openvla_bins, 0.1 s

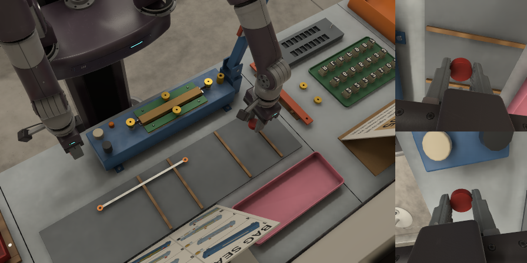R -335 46 1002, -5 50 87, 56 73 -39, 32. L 166 -26 1070, -7 50 87, 56 74 -38, 32. Base. Camera 973, 5 -51 -86

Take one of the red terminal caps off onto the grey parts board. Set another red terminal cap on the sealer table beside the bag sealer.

127 134 139 128 128 128 60 128 135 138 128 128 128 60 128 128 128
